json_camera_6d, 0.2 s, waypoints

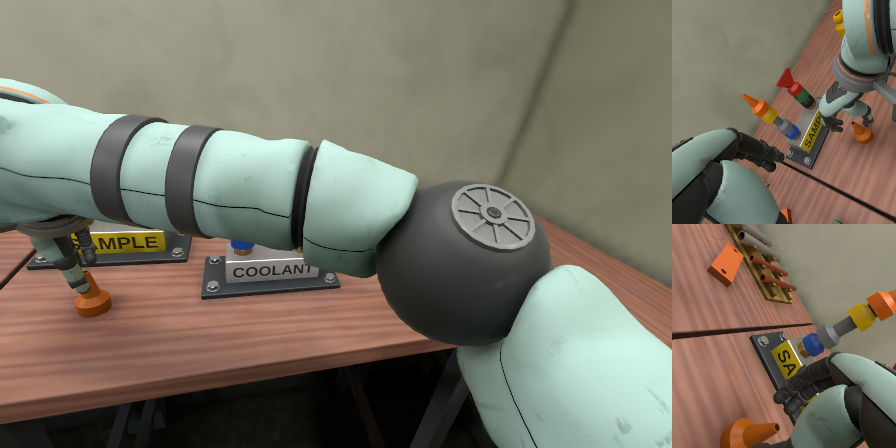R -293 53 354, -10 83 55, -57 -50 65, 37, tips 13 15 104, 18 64 105, 3 64 105. L -389 -39 181, -13 88 45, -14 44 -89, 81, tips 13 10 103, 18 -89 104, 3 -90 105. Base. Camera 304, 14 -88 -45
{"right": {"position": [-0.293, 0.053, 0.354], "rotation": [-0.814, 0.250, -0.524, -0.572, -0.503, 0.649], "gripper": 0.037, "thumb": [0.013, 0.015, 0.104], "index": [0.018, 0.064, 0.105], "middle": [0.003, 0.064, 0.105]}, "left": {"position": [-0.389, -0.039, 0.181], "rotation": [0.981, 0.182, -0.062, -0.137, 0.436, -0.889], "gripper": 0.081, "thumb": [0.013, 0.010, 0.103], "index": [0.018, -0.089, 0.104], "middle": [0.003, -0.090, 0.105]}, "base": [0.000, 0.000, 0.000]}

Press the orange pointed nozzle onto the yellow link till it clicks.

{"right": {"position": [-0.294, 0.067, 0.361], "rotation": [-0.814, 0.250, -0.524, -0.572, -0.502, 0.649], "gripper": 0.029, "thumb": [0.013, 0.018, 0.104], "index": [0.018, 0.059, 0.105], "middle": [0.003, 0.059, 0.105]}, "left": {"position": [-0.389, -0.039, 0.182], "rotation": [0.981, 0.182, -0.062, -0.137, 0.436, -0.889], "gripper": 0.081, "thumb": [0.013, 0.010, 0.103], "index": [0.018, -0.089, 0.104], "middle": [0.003, -0.090, 0.105]}, "base": [0.000, 0.000, 0.000]}
